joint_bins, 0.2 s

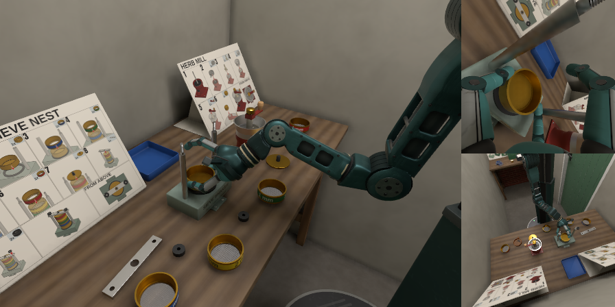R joints -55 2 107 28 -68 53, 355 423 104, 66 59 -47, 75 -49 43, 95, tips 0 -54 152, 53 31 153, -46 26 152. Torso joints 671. Base. Camera -283 537 577, 79 -26 -55, -28 -96 3

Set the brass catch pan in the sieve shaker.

128 128 125 129 130 126 139 128 128 128 128 128 128 128 128 128 128 128 128 128
